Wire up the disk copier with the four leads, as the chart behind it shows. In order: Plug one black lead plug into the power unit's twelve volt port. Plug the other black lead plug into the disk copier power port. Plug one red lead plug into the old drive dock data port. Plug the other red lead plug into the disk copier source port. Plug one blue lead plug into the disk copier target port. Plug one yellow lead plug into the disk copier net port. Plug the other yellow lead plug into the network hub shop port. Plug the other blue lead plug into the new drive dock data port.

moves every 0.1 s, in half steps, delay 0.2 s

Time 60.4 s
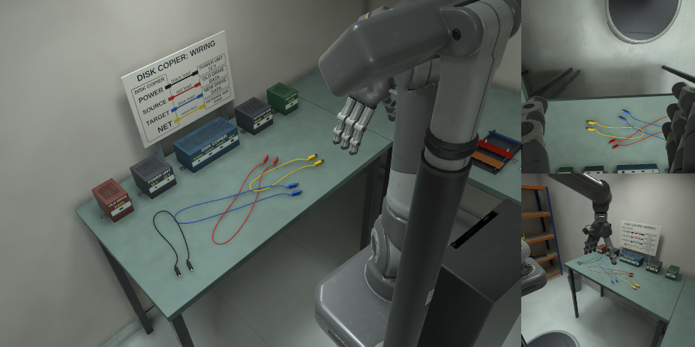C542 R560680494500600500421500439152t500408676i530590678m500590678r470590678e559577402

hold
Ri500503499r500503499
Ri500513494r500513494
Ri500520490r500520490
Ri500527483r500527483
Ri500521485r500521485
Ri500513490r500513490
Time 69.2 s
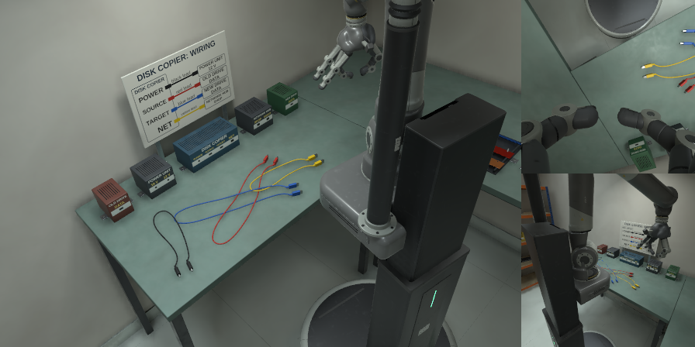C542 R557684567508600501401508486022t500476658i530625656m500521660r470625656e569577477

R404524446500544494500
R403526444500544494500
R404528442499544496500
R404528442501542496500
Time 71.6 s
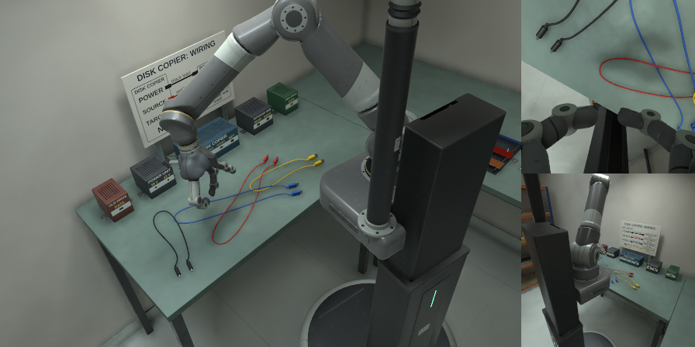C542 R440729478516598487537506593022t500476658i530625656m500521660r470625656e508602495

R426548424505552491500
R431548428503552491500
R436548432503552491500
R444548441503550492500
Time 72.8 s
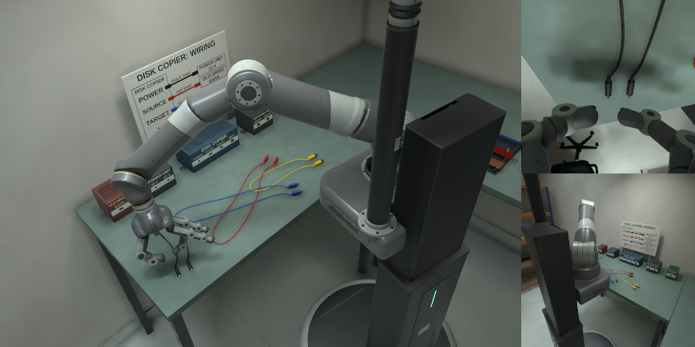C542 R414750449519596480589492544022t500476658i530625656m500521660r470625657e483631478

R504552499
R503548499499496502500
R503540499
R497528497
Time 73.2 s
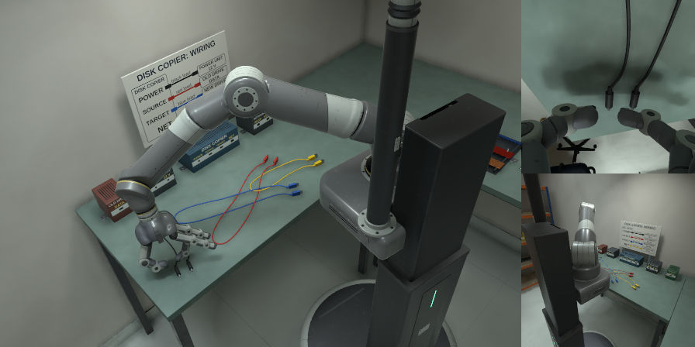C542 R415761449519596481588492547022t500476658i530625656m500521660r470625657e481636478

R491516495
R485510493
R485508493
R489508494
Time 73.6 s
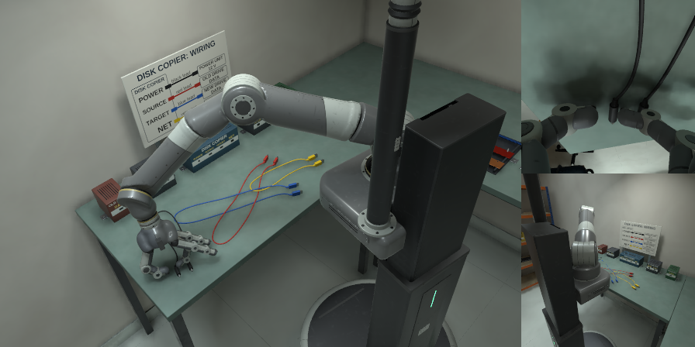C542 R413765448518596481588493547022t500476658i530625656m500521660r470625657e479641477

R494506498
R501506503
hold
hold
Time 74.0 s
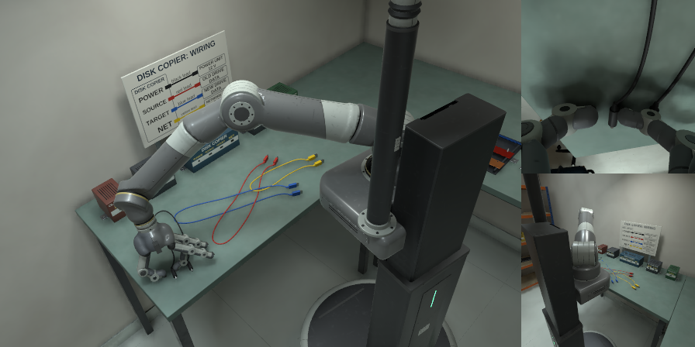C542 R411767447518596481588493547022t500476657i530625656m500521660r470625657e478643476

hold
Rt500504501m500496500
R501500498t500505500m500495500
Rm500495500
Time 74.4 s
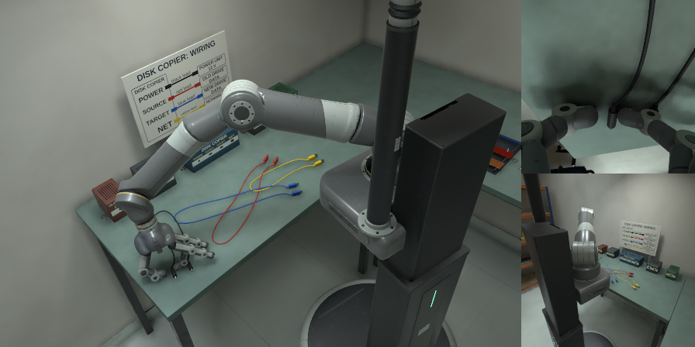C542 R412767447518596481588493547021t500477658i530625656m500521660r470625657e478643476

Rt500504500m500495500
Rm500495500
Rt500503500m500495500
Rt500504500m500495500
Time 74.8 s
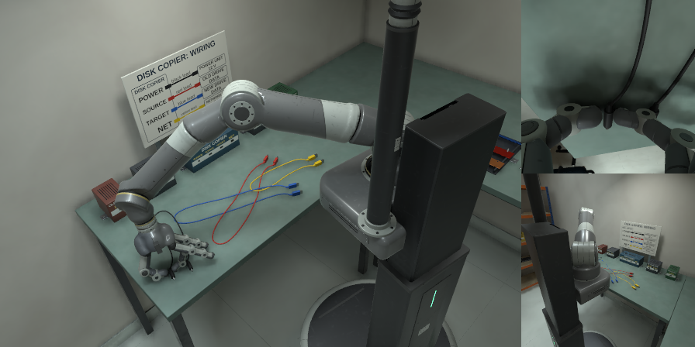C542 R412767447518596481588493547009t500482658i530625656m500514660r470625657e478643476

Rt500499500m500499500
Rt500500499i500498502m500497498r500498502
Rt500501498i500493506m500495496r500493506
Rt500502498i500493506m500496497r500493506
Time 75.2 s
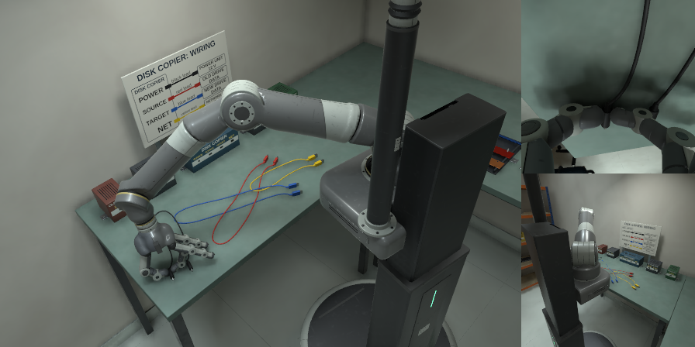C542 R412767447518596481588493547007t500482658i530625657m500512660r470625657e478643476

Rt500503499i500492506m500496498r500492506
Ri500492506r500492506
Ri500492506m500496499r500492506
Ri500492505r500492505
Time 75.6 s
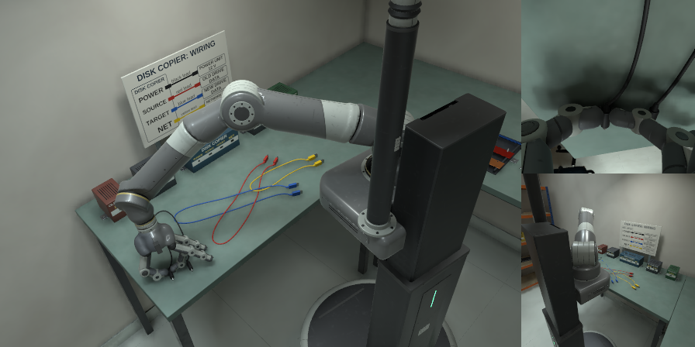C542 R412767447518596481588493547005t500483657i530617663m500511659r470615665e478643476

R500500500t500503499i500492505r500493504
R500494500i500494504r500498501
R500484500i500497502m500495498r500504498
R500466500i500501500r500506496e508478509
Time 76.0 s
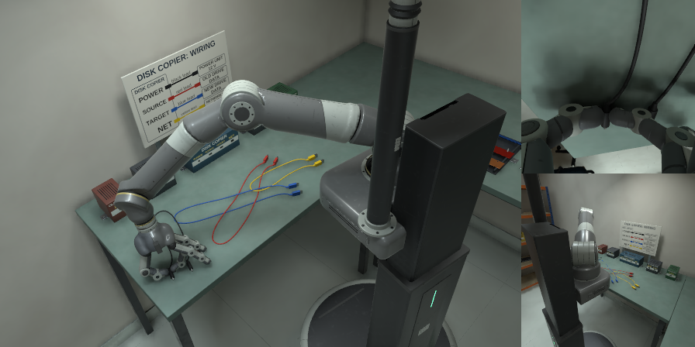C542 R412766447519596481588492547005t500483658i530612666m500511660r470607670e479643476

R502454501t500504498i500504498r500505496e509472510
R502462501500490500500m500494497
R506478500502476501500t500505498i500502498r500502499
R513478506504458506500i500503497m500493496r500500501
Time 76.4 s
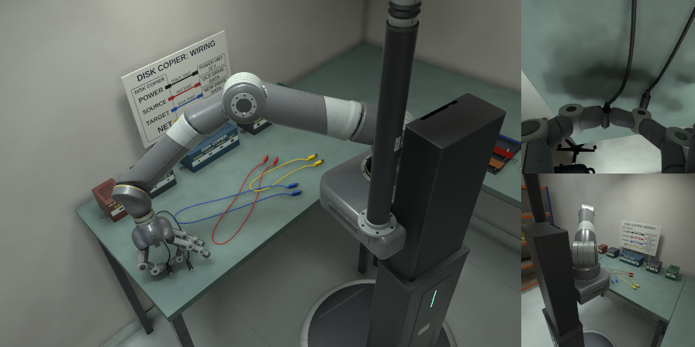C542 R412758447519596481586493550005t500483658i530615665m500511660r470613666e480638477

R524474517506444508500
R525474532506436508500t500506497i500504497m500491496r500497502
R519482544504434508500t500507496m500490495r500499500
R512488553501432504500
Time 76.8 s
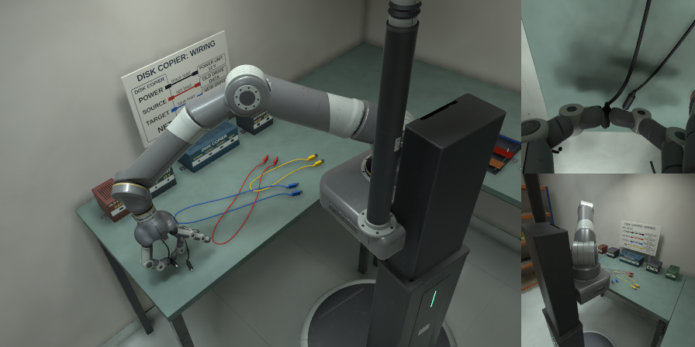C542 R416753451518598492561495579005t500483658i530613667m500511660r470613667e483631476

R509492556502432501500t500508496i500502498m500489494r500497502
R506494557502434501500i500501499m500488493r500496503
R505496554502432501500t500509495i500501499m500487493r500495503e506494527
R504498558502432501500
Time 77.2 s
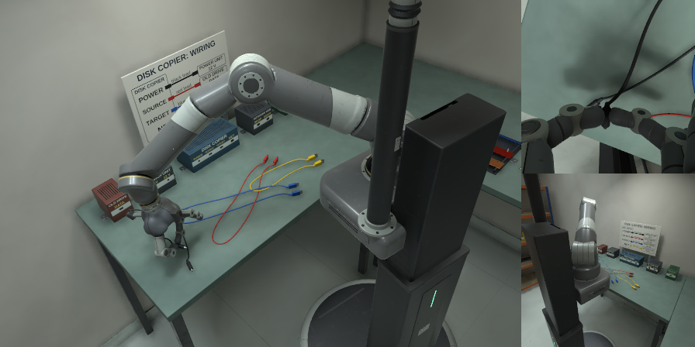C542 R418751463517599502514496599004t500483658i530612667m500511660r470610668e485627481

R503498560503434499500i500502498m500485492r500496502
R503498560503434499500t500510494i500502499m500485491
R500500561504434499500t500511494m500484491r500497502
R502500562504432499500t500511493i500502498m500483490r500497502
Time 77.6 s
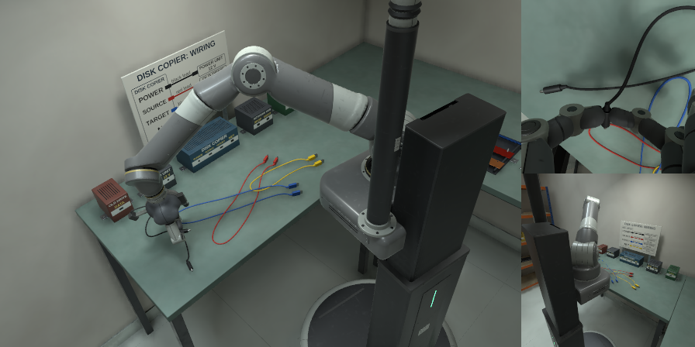C542 R418751477514598511462494592004t500484658i530610669m500511661r470605671e487625487

R502500562504432499500
R500500561504434501500t500512493i500497502m500482489r500497502
R500502563504434501500i500493504m500481488r500496502
R502502564504432501500
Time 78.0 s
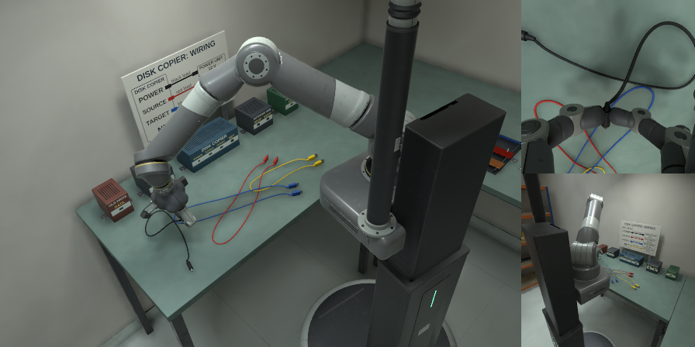C542 R418751490505598519421492561004t500484658i530611668m500511661r470602673e491622493

R502500564505432504500t500513492i500494503m500480487r500497501e526482549
R502500564503434503500t500514491i500494503m500479486r500497501e528484554
R500502568503434503500i500493503r500497501
R498504569503434505500i500493503
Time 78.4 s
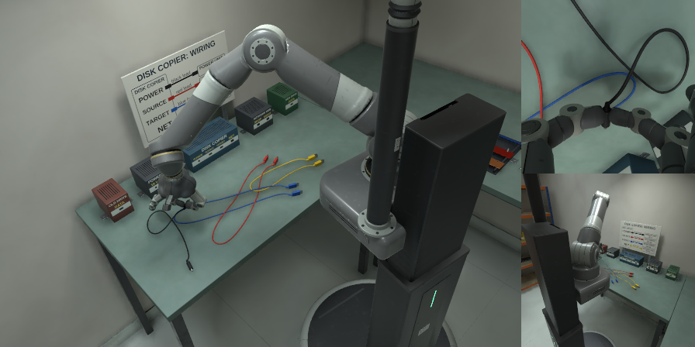C542 R418752505493597522401490513004t500484658i530603673m500511661r470598675e496619503

R500502570503434505500
R501502572503438505500i500497502r500499501
R500504574501446504500
R500504574501458504500
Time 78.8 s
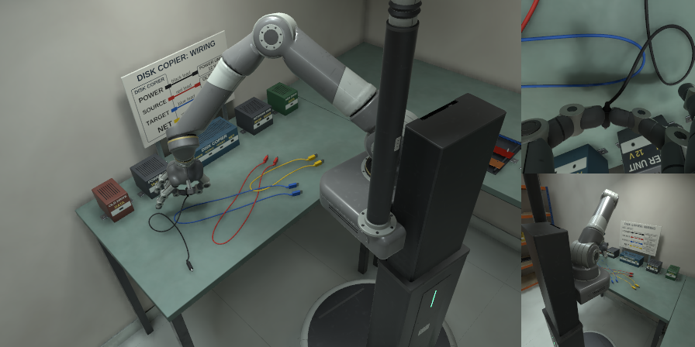C542 R417752520480596517408487464004t500484658i530596675m500511661r470596675e503618516

R500502568497470508500
R499502534486480516500
R497504503475488525500
R490506492469490530500
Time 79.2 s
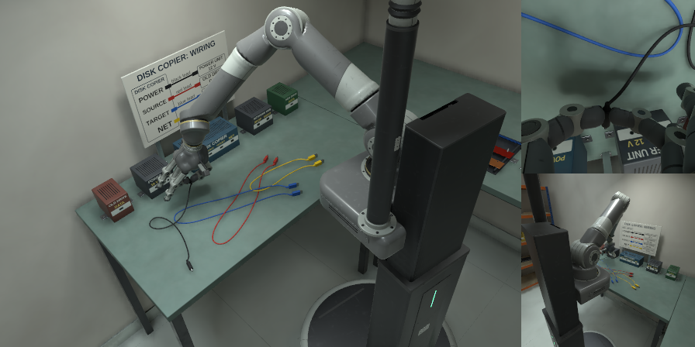C542 R417753532470595506421479442004t500484658i530595676m500511661r470595676e511622531

R484508492466490531500
R473510497466490531500
R468512502468490531500e567628596
R463514504471490530500e558636577
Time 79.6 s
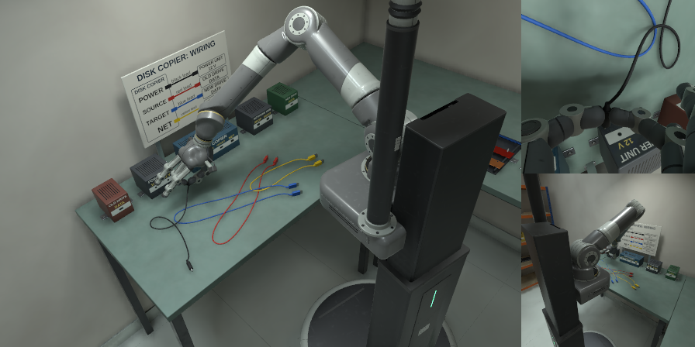C542 R413755530451585482433450445004t500484658i530595677m500511661r470595676e525636552

R459516503471492528500e546644558
R465512505476494521500e532622536
R478508509e514572515
R489502507494500504500e503532505
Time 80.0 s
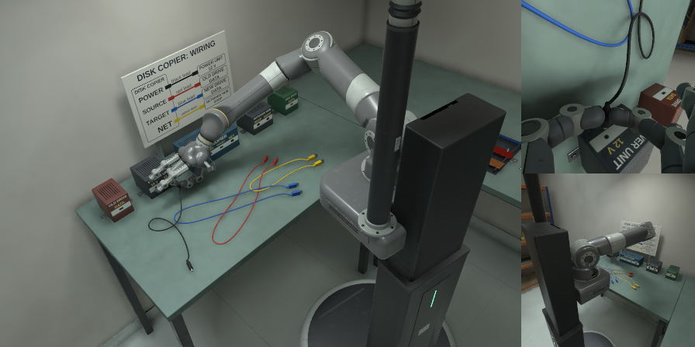C542 R404757531438569463448429453004t500484658i530595677m500511661r470595676e535663564

Rt500513492i500499500m500480488r500499500e502508501
R500502500499500502500t500509494i500498501m500486492r500498501
Rt500507496m500490495r500498501
Rr500499500
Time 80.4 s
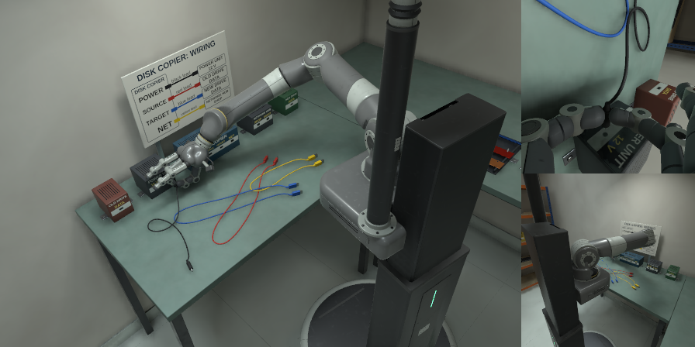C542 R403758532437567462450427454004t500484658i530594677m500511661r470594676e535667565

Ri500500499
Ri500501499r500501499
R497498503502500501500
R495496509506500502500
R495498509
